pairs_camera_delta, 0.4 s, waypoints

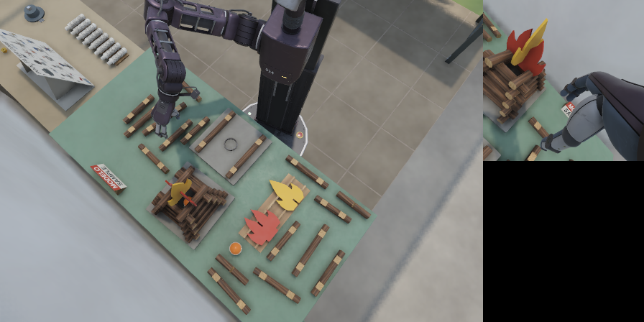R -239 -119 974, 0 31 95, -51 82 -27, 66, tips 13 0 105, 20 79 105, 5 79 105, -9 34 56, -18 33 50. Base. Camera 1225, 0 -31 -95

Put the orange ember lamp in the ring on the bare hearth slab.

position x=-1 y=-2 z=+0 middle middle_x=+0 middle_y=+0 middle_z=+0 ring ring_x=+0 ring_y=+0 ring_z=+0 little little_x=+0 little_y=-1 little_z=+0 | base forward=+8 left=+25 turn_left=+0.5
